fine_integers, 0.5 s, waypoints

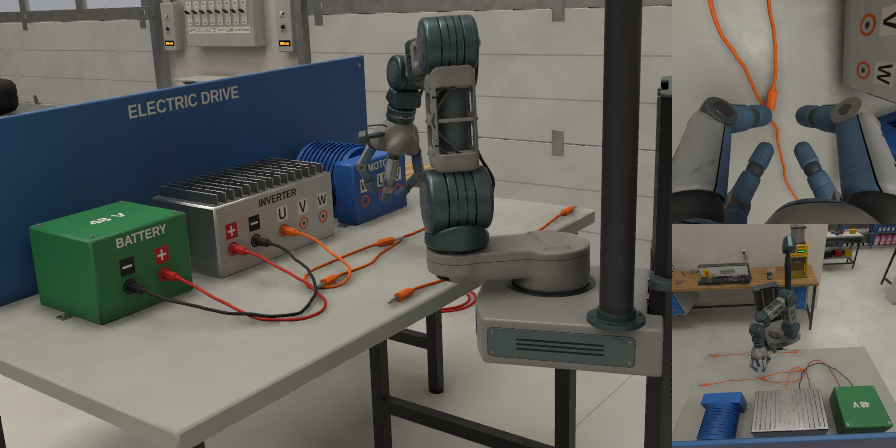R 429 -246 981, 25 -13 -96, 23 -95 19, 42, tips 0 -31 158, 30 0 158, 0 30 158, -30 0 157. Base. Camera -111 1549 1431, 33 -90 -27, -94 -33 -6
42927,-24576,98132,29275,3872,3535,4154,0,-3059,15775,3016,0,15754,0,2995,15791,-3007,0,15739,0,0,0

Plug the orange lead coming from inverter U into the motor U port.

47909,-20303,88725,31341,1859,-68,4144,0,-3066,15780,3008,0,15759,0,3006,15786,-3015,0,15734,-2,0,0
